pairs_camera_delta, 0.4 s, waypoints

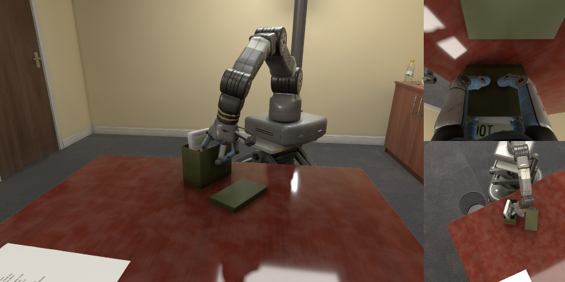R 17 50 827, -19 85 50, -98 -15 -12, 25, tips 0 -19 121, 16 0 120, 0 20 121, -19 0 121. Camera 390, -1 -95 -32

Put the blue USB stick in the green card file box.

position x=+0 y=+14 z=+4 rotation rx=-0.1 ry=-0.5 rz=-0.2 grip=-14 thumb thumb_x=+0 thumb_y=+0 thumb_z=+0 index index_x=+0 index_y=+0 index_z=+0 middle middle_x=+0 middle_y=-5 middle_z=-1 ring ring_x=+5 ring_y=+0 ring_z=-2
